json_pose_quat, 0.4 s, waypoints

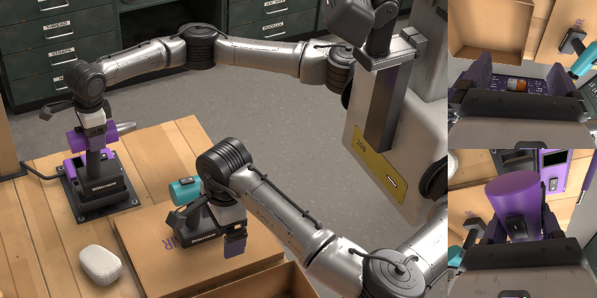R 636 -390 1087, 0 0 -100, 1 -100 0, 56. L 514 99 1224, 0 0 -100, 0 -100 0, 94. Base. Camera 856 824 2202, -31 -65 -69, -91 41 2
{"right": {"position": [0.636, -0.390, 1.087], "rotation": [0.001, -1.000, -0.004, -0.001], "gripper": 0.056}, "left": {"position": [0.514, 0.099, 1.224], "rotation": [0.000, -1.000, 0.000, 0.000], "gripper": 0.094}, "base": [0.000, 0.000, 0.000]}

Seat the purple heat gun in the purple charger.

{"right": {"position": [0.637, -0.390, 1.081], "rotation": [0.001, -1.000, 0.000, -0.001], "gripper": 0.046}, "left": {"position": [0.515, 0.099, 1.224]}}
